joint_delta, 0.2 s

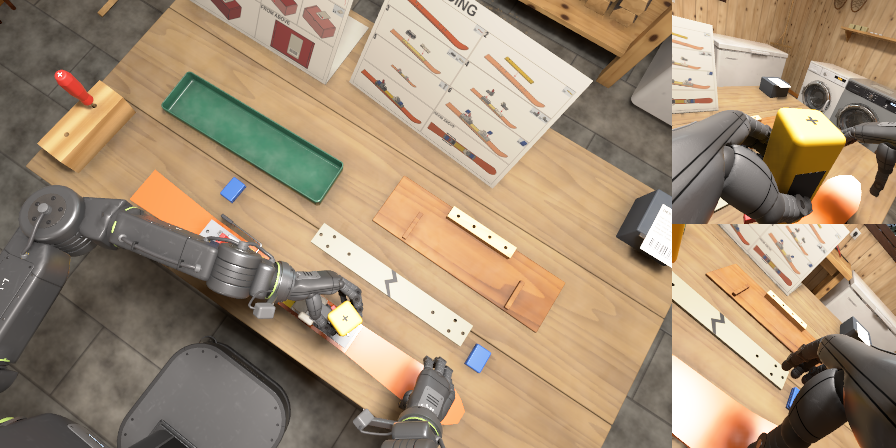R joints 122 77 -121 121 68 -60 50, 493 -321 151, 0 0 -100, 100 0 0, 74, tips 13 -4 105, 18 83 105, 3 83 106, -11 83 102, -23 81 89. L joints 82 22 -81 99 68 -33 85, 506 -156 214, -27 -79 -55, -94 33 -1, 36, tips 13 -13 105, 17 -62 105, 3 -62 106, -11 -62 102, -24 -57 92. Torso joints 650. Base. Camera 474 -145 972, 20 12 -97, 58 -81 2

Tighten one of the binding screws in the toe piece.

R500500500500500500500499t500500500i500501500m500500500r500500500l499502499 L490500497499488509500485t502472493i500513497m500509497r501504499l500500500 B500500500
